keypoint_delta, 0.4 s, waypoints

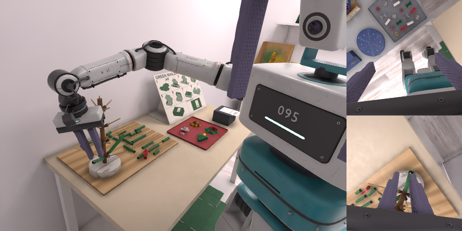R -224 429 558, 19 97 15, -97 21 -11, 22. L 120 79 195, 0 100 0, -42 0 91, 128. Base. Camera 581, 3 43 90, 100 -8 0

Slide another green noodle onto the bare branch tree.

R598502507475509493474500492 L501500500 B500500500
